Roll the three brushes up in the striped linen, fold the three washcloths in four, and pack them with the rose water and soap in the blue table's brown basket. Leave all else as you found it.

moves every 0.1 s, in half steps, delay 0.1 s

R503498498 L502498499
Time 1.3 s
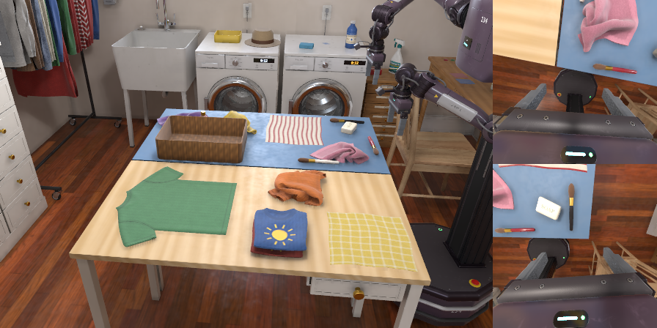C531 R646666710500600500500500600110e702564746 L644679609500600500500500600110e716657564

R490488500501502504500
R470472503501504514500 L503500498
R454460506502504522500
R446454509501504524500
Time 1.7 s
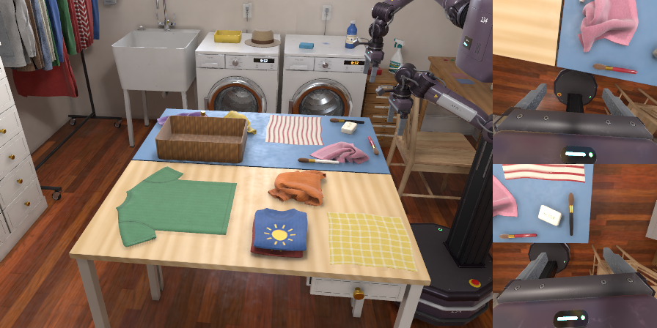C531 R642662711493600500501500600110e704565747 L644679609500600500500500600110e716657564

R439450509504506528500
R432444510503508530500
R427438511503508533500
R423434512503508536500
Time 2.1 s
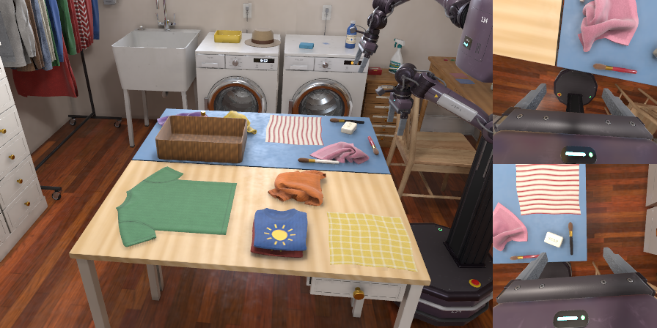C531 R627651714472596503506499600110e708566748 L645679609500600500500500600110e716657564

R423434512503508536500
R426436512503508533500
R432440510503506530500
R441444508504506528500
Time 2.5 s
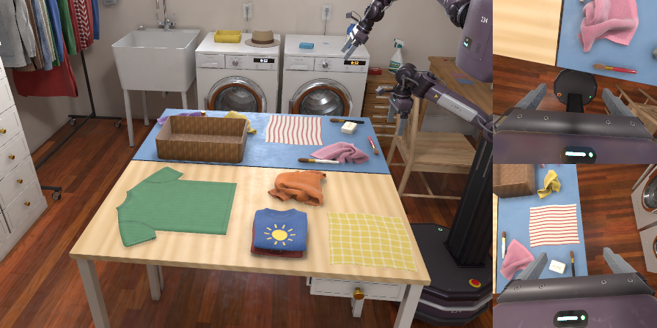C531 R612638717451587507512499599110e709566748 L645679609500600500500500600110e716657564

R446450509502506526500
R452454507501504524500
R468468504502502516500
R488484501501502507500
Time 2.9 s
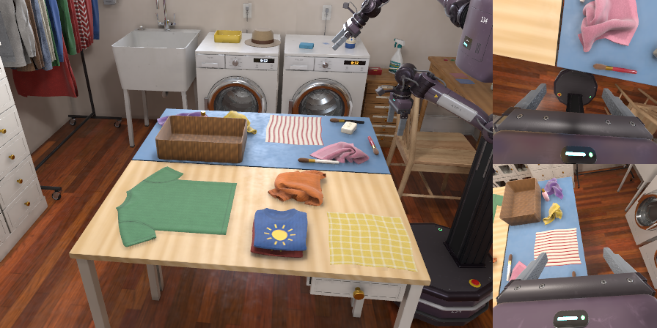C531 R598627719435575511516500599110e708564747 L644679609500600500500500600110e716657564

hold
hold
hold
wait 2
R506498495
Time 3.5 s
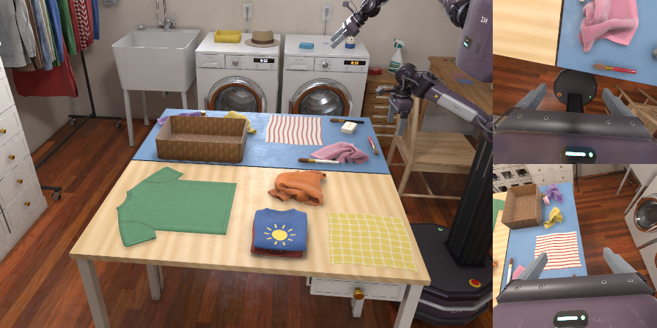C531 R597626720434574512517500599110e708564747 L645679609500600500500500600110e716657564

hold
hold
hold
L492484471498494507500
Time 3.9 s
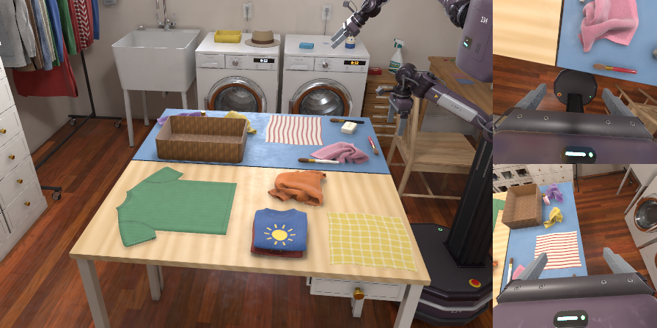C531 R598626719434574512517500599110e708564747 L645679609500600500500500600110e716657564

L483470442495490514500
L481464429495488516500
L481464426495486519500
L478462423495486519500
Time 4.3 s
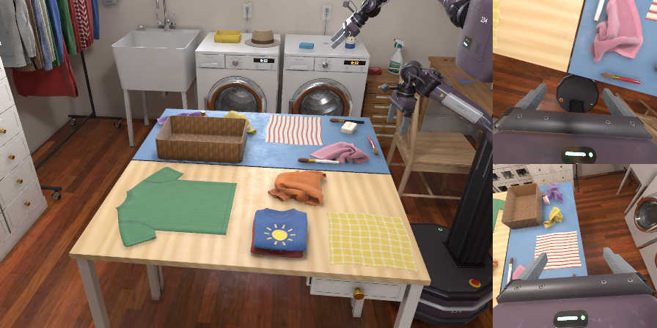C531 R598626719434574512517500599110e708564747 L641673598490599497492503600110e716657558

L476460420495486519500
L475456416493484521500
L474454411492482522500
L472452405490482523500
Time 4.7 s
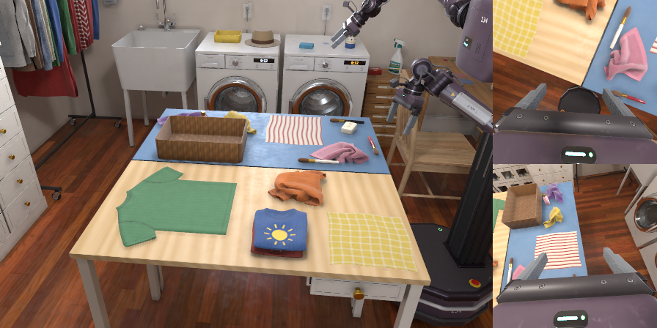C531 R598626719434574512517500599110e708564747 L635664580476597490480505598110e717656548

L473450402491482525500
L473450402493482523500
L474450404493482523500
L475450406491484525500
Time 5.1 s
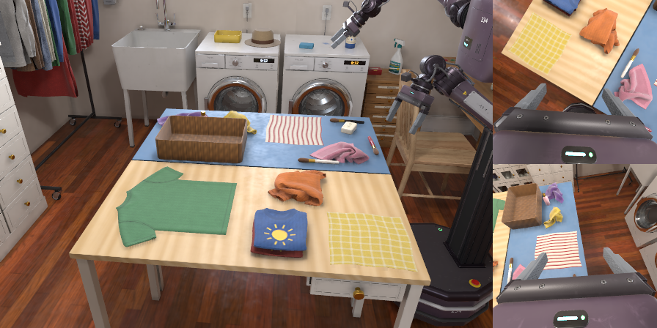C531 R598626719434574512517500599110e708564747 L628653559461590481465505594110e718653539

L476452407490484523500
L477454412492484522500
L478456416493484521500
L480460422495484519500
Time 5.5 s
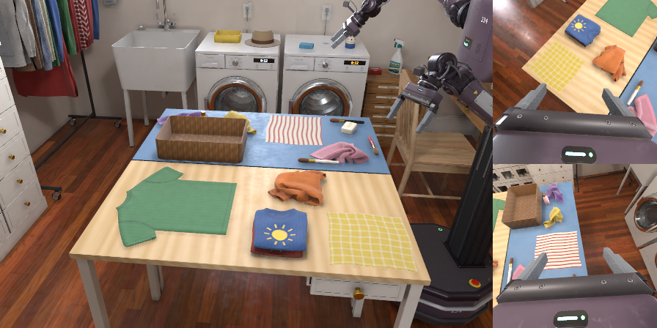C531 R598626719434574512517500599110e708564748 L623644542451582471455504589110e720651533

L481460426493486518500
L482462428493488518500
L485466435495488516500
L492480461497492510500
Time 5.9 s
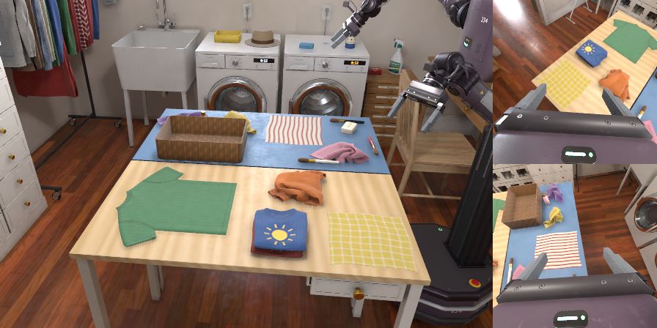C531 R598626719434574512517500599110e708564748 L618636525444574462445501584110e719650531

hold
L502498499
hold
hold
